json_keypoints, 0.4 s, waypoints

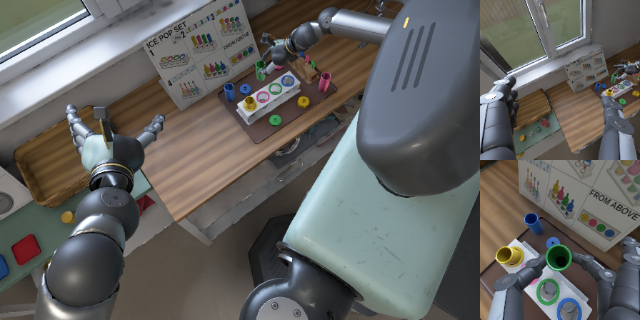R 537 -443 938, 59 22 -78, 38 -92 3, 31, tips 0 -27 145, 23 92 137, 0 22 146, -23 95 136. L 498 121 1407, 70 -56 -45, -70 -65 -28, 126, tips 0 76 145, 23 -74 147, 0 -74 147, -23 -74 147. Base. Camera 130 212 1902, 25 -28 -93, -83 -56 -6
{"right": {"points": [466.0, -469.1, 1031.0, 527.4, -419.7, 937.0, 546.8, -466.8, 938.7], "thumb": [0.0, -26.7, 144.7], "index": [23.0, 92.4, 137.3], "middle": [0.0, 22.0, 146.2], "ring": [-23.0, 95.3, 135.5]}, "left": {"points": [414.4, 187.9, 1460.6, 446.6, 73.3, 1386.1, 549.5, 168.5, 1427.3], "thumb": [0.0, 75.8, 144.9], "index": [23.0, -74.1, 146.5], "middle": [0.0, -74.1, 146.5], "ring": [-23.0, -74.1, 146.5]}, "base": [0.0, 0.0, 0.000]}

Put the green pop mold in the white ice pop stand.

{"right": {"points": [443.0, -462.2, 1036.5, 499.6, -409.3, 943.1, 518.5, -440.1, 944.1], "thumb": [0.0, -13.1, 140.9], "index": [23.0, 82.7, 142.8], "middle": [0.0, 3.4, 139.8], "ring": [-23.0, 89.1, 139.9]}, "left": {"points": [414.3, 187.7, 1460.6, 446.7, 73.1, 1386.2, 549.4, 168.4, 1427.5]}}
